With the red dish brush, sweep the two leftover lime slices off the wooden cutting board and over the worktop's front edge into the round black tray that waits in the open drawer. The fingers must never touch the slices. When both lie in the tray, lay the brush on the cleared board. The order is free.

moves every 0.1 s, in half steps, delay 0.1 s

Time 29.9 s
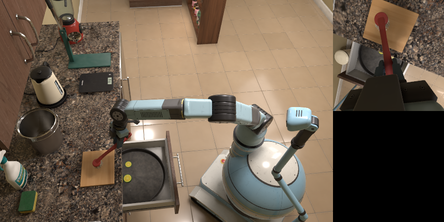C552 R445802426484597481439505579024e562721423

hold
hold
hold
R489506495496494505500
R477516489490490511500
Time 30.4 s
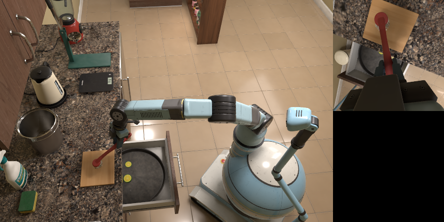C552 R445802426484597480438505579024e562721423

R463528485484486515500
R455534479482482518500e466518521
R447540477482480520500
R446540474481478522500
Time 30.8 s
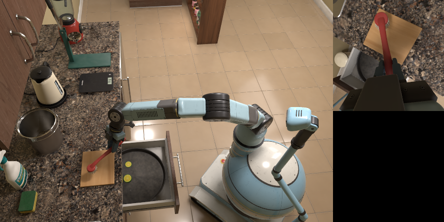C552 R435810422475591466427506568024e555725428

R449536478481480522500
R455534479482482520500
R468524483486486515500
R480520491491490509500
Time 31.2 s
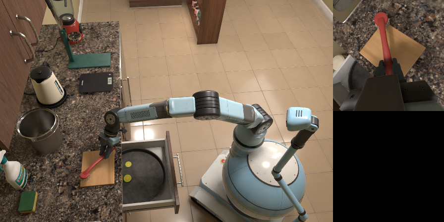C552 R426817418469582452419504559024e548729434

R490522493496494505500e484518501
R493526497
R496526498
R498526499
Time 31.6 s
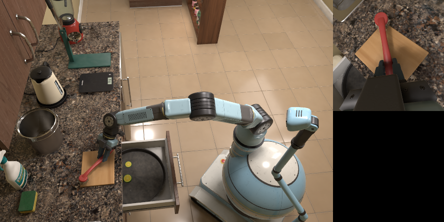C552 R423823417469580449417503555024e544733435

R500516500
hold
hold
R501496498
